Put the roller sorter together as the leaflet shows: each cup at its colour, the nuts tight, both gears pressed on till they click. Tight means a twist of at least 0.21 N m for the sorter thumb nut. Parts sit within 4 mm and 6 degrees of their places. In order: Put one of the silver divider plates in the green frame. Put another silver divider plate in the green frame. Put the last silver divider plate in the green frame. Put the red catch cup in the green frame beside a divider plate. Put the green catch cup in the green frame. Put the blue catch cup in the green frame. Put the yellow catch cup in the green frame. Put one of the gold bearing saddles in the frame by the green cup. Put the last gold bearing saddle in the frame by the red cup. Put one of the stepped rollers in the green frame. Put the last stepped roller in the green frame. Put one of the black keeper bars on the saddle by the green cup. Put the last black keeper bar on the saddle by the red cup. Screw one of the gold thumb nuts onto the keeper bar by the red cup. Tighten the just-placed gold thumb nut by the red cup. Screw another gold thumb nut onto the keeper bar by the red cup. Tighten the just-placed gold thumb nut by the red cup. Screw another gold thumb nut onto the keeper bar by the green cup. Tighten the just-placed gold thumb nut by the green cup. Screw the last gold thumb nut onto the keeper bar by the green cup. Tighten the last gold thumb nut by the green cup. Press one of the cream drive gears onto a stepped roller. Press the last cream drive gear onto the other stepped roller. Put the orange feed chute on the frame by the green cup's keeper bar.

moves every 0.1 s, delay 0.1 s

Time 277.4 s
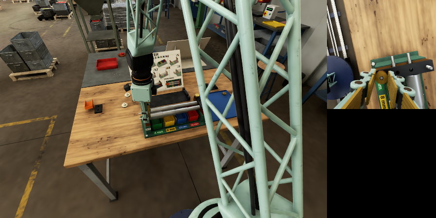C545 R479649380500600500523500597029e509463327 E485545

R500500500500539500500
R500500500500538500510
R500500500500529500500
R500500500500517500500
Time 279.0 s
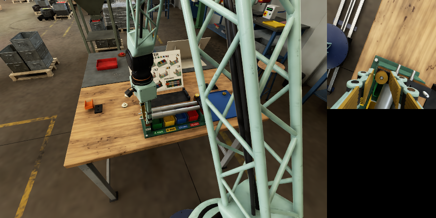C545 R479649380500600500439500579039e509463326 E485545

R500500500500460500500
R500500500500461500500
R500500500500460500500
R500500500500460500500
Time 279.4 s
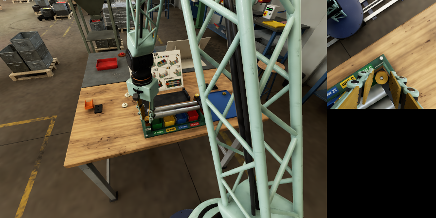C545 R479649380500600500404500528039e509463326 E485545

R500500500500461500500
R500500500500461500500
R500500500500460500500
R500500500500460500500
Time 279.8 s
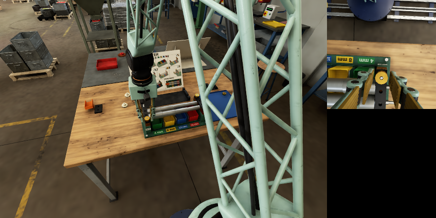C545 R479649380500600500405500468039e509463326 E485545

R500500500500460500500
R500500500500461500500
R500500500500461500500
R500500500500460500500
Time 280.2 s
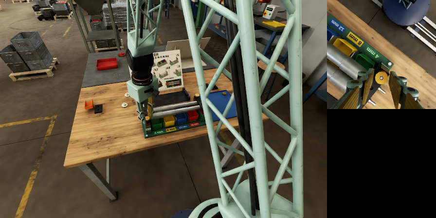C545 R479649380500600500442500419039e509463326 E485545

R500500500500461500500
R500500500500461500500
R500500500500460500500
R500500500500461500500
